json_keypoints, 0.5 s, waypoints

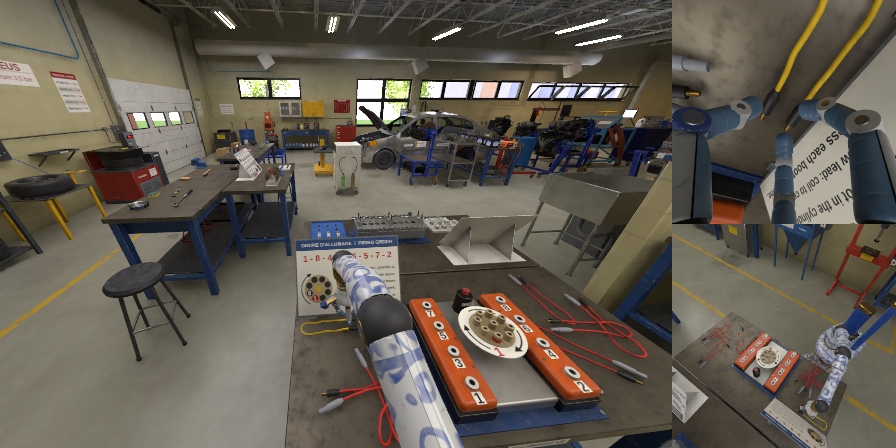R 608 275 69, 4 -8 -100, 95 30 2, 36, tips 0 -31 146, 21 12 146, -21 12 146. Base. Camera 29 174 752, 86 22 -46, 25 -97 0
{"arm": {"points": [603.4, 285.0, 188.1, 581.4, 266.9, 68.1, 635.2, 283.7, 69.0], "thumb": [0.0, -30.6, 146.0], "index": [20.6, 12.1, 145.6], "middle": [-20.8, 12.2, 145.6]}, "base": [0.0, 0.0, 0.000]}

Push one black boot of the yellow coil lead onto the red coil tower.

{"arm": {"points": [604.8, 268.1, 158.6, 584.2, 249.5, 38.6, 636.4, 267.7, 39.6], "thumb": [0.0, -26.4, 145.5], "index": [23.2, 13.4, 146.5], "middle": [-23.3, 13.4, 146.8]}, "base": [0.1, 0.1, 0.000]}
